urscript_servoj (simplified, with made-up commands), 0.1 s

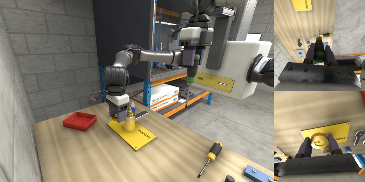R joints 97 21 -104 78 -81 81 -132, 608 -97 131, 0 0 -100, 12 -99 0, 49. L joints 141 25 -113 111 134 -79 155, 393 69 366, -1 2 -100, -99 12 1, 28. Torso joints 323. Base. Camera 804 343 426, -52 -78 -36, -84 55 2
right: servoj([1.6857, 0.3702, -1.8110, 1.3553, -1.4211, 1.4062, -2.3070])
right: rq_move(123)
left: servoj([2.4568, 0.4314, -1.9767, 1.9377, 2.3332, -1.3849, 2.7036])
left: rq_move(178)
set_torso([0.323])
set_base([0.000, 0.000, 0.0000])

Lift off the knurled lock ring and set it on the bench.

right: servoj([1.6032, 0.2872, -1.8330, 1.1865, -1.4502, 1.3447, -2.1071])
right: rq_move(150)
left: servoj([2.4566, 0.4316, -1.9764, 1.9382, 2.3333, -1.3841, 2.7041])
left: rq_move(255)
set_base([0.000, 0.000, -0.0002])
